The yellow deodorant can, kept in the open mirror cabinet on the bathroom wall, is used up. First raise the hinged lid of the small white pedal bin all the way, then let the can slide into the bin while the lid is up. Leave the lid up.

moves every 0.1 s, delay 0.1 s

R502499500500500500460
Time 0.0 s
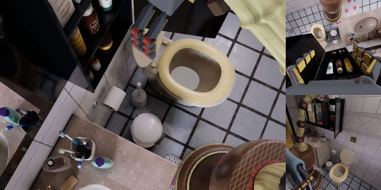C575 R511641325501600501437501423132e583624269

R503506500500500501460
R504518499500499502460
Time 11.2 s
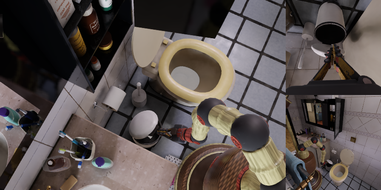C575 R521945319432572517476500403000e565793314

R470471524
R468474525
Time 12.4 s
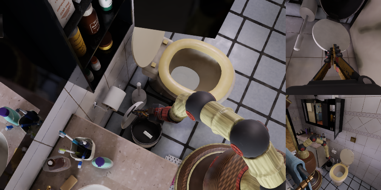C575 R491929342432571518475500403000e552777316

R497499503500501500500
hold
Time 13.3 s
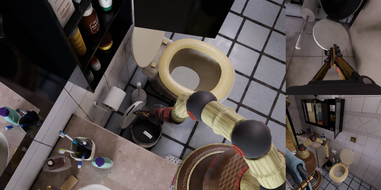C575 R495926339432571518474500403000e553774315

R529458476500499502500
R523452480500499503500
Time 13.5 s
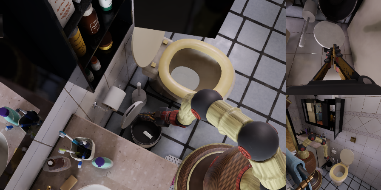C575 R502918334431570518474499403000e556768315

R517447485499499504500
R513444489499499504500
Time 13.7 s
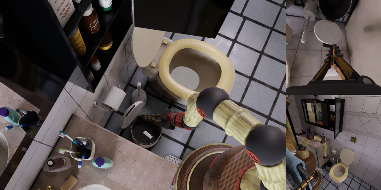C575 R506908330429568518474499403000e559759314

R509443492499499504500
R507442493500498504500
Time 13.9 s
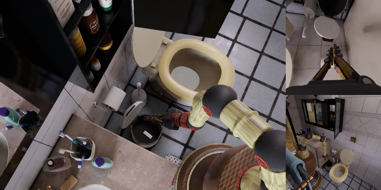C575 R509896328427567517475498403000e562748313

R504442495500498504500
R503441496500499504500
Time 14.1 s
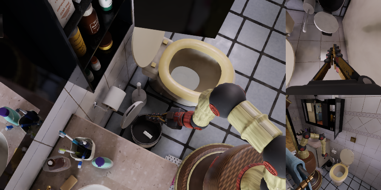C575 R510884327426565517476497403000e565738311

R501441498499499504500
R500441498500499504500
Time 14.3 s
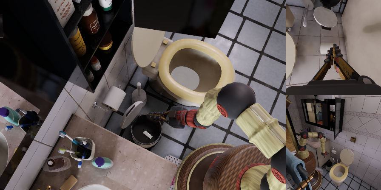C575 R511872326424563516476496403000e569727309

R500441498500499503500
R500440499500499503500
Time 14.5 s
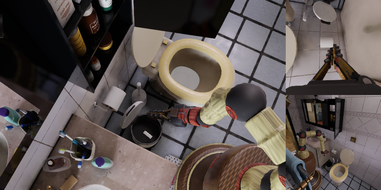C575 R511860326423561516477496403000e572717305

R499440500500499504500
R498441500500499504540
